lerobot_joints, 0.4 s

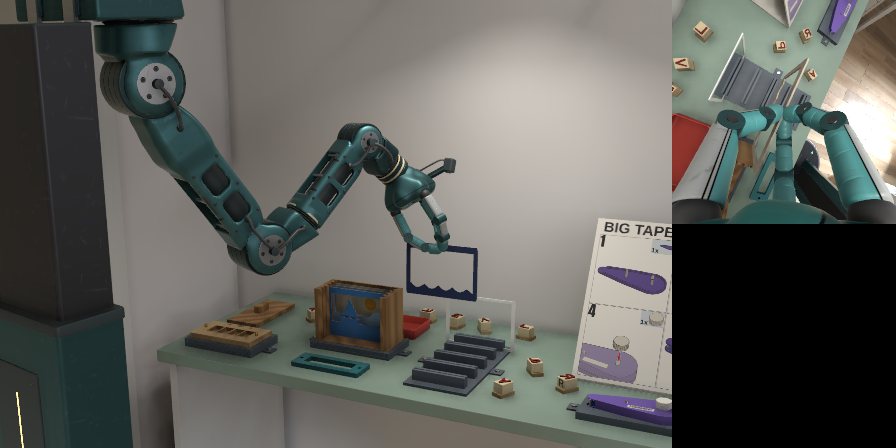R joints 16 28 107 -5 -86 138, 558 -217 228, 10 -54 -84, -98 -21 2, 0, tips 0 -9 151, 6 3 150, -5 3 150. Torso joints 717. Camera -788 -1144 642, 73 64 -22, 65 -76 -2
{"j1.pos": 15.5, "j2.pos": 27.6, "j3.pos": 106.8, "j4.pos": -4.6, "j5.pos": -85.6, "j6.pos": 138.0, "grip.pos": 0, "thumb_x.pos": 0.0, "thumb_y.pos": -9.0, "thumb_z.pos": 151.3, "index_x.pos": 5.6, "index_y.pos": 3.2, "index_z.pos": 149.6, "middle_x.pos": -5.3, "middle_y.pos": 3.1, "middle_z.pos": 149.8, "t1.pos": 717.0}

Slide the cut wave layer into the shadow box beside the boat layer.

{"j1.pos": 2.4, "j2.pos": 23.1, "j3.pos": 116.1, "j4.pos": -14.3, "j5.pos": -91.3, "j6.pos": 146.8, "grip.pos": 24, "thumb_x.pos": 0.0, "thumb_y.pos": 20.1, "thumb_z.pos": 130.3, "index_x.pos": -25.4, "index_y.pos": -14.8, "index_z.pos": 119.6, "middle_x.pos": 23.7, "middle_y.pos": -15.9, "middle_z.pos": 122.8, "t1.pos": 717.0}
